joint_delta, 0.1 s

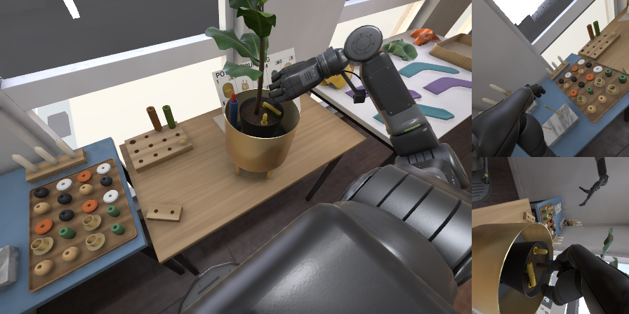R joints -10 62 39 109 107 -82 -99, 381 -425 328, 68 2 -73, -5 100 -2, 9, tips 15 30 124, 16 64 126, 7 44 74, -10 40 66, -21 39 60. L joints 101 97 -87 121 89 -65 11, 371 402 339, 0 0 -100, -97 26 0, 96, tips 14 31 112, 21 -124 112, 4 -125 113, -13 -125 110, -29 -121 89. Torso joints 315. Base. Head -36 52. Camera 62 -45 678, 48 -36 -80, -59 -81 1

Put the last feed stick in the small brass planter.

R462455531551441520539501t500500500i500500500m500500499r500500499l500500500 L500500500500499500500500t500500500i500500499m500500500l500500500 B500500500 E500500
